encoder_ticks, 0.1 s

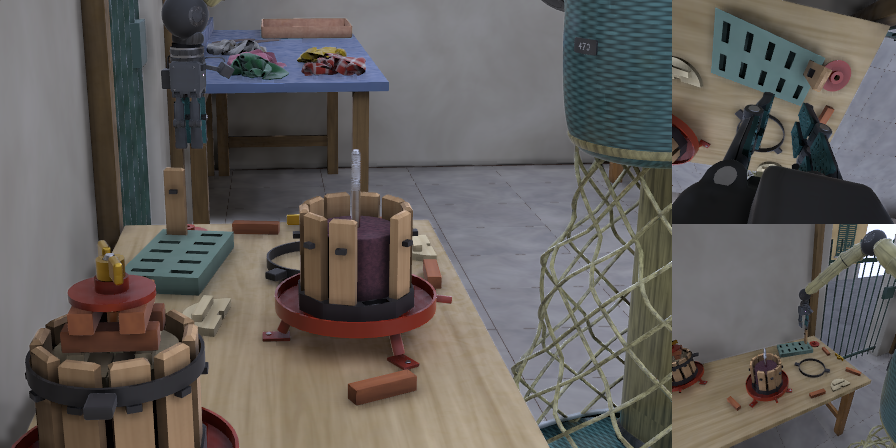R joints 126 26 13 86 -37 -47 43, 834 -376 967, 0 0 -100, -49 -87 0, 36. Torso joints 713. Base. Camera 1421 1436 1363, -42 -86 -29, -90 44 0
3482,2345,2198,3025,1630,1517,2534,36,713,0,0,2048

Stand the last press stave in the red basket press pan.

3454,2369,2185,2976,1643,1513,2517,36,713,0,0,2048
